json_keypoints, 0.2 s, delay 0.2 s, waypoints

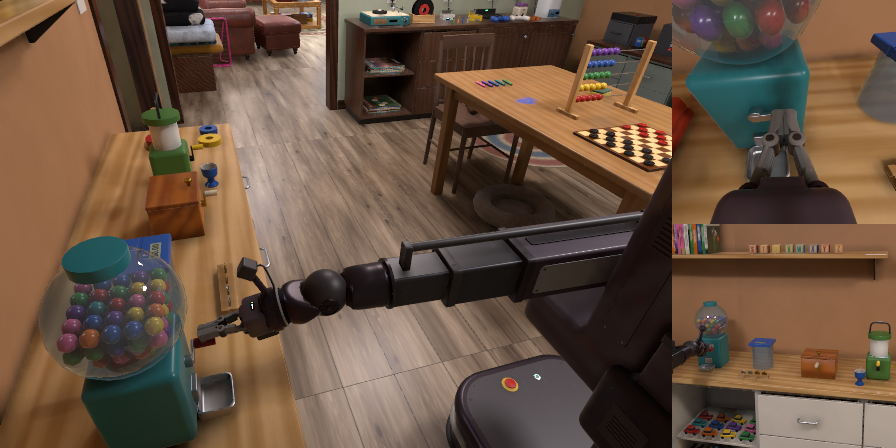R 103 846 129, 6 97 -23, 100 -6 -1, 0. Camera -377 784 638, 79 -24 -57, -29 -96 1
{"arm": {"points": [96.3, 729.4, 156.3, 93.0, 846.6, 128.9, 113.0, 845.5, 128.7]}}

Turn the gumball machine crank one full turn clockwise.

{"arm": {"points": [90.5, 739.0, 139.4, 85.6, 846.4, 85.1, 105.6, 845.4, 85.0]}}
